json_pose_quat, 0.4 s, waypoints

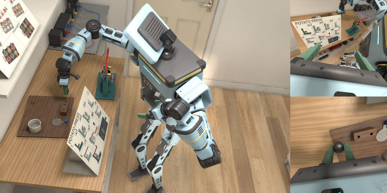R 484 -382 97, 1 1 -100, 51 86 2, 32. L 309 255 444, 16 -76 -62, -97 -25 5, 110. Base. Camera 974 1062 1533, -44 -57 -70, -84 54 10
{"right": {"position": [0.484, -0.382, 0.097], "rotation": [0.002, 0.265, 0.964, 0.008], "gripper": 0.032}, "left": {"position": [0.309, 0.255, 0.444], "rotation": [0.284, 0.720, -0.542, 0.327], "gripper": 0.110}, "base": [0.000, 0.000, 0.000]}

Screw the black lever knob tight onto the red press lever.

{"right": {"position": [0.367, -0.454, 0.162], "rotation": [0.023, 0.338, 0.934, 0.111], "gripper": 0.000}, "left": {"position": [0.308, 0.254, 0.444], "rotation": [0.283, 0.720, -0.543, 0.328]}}
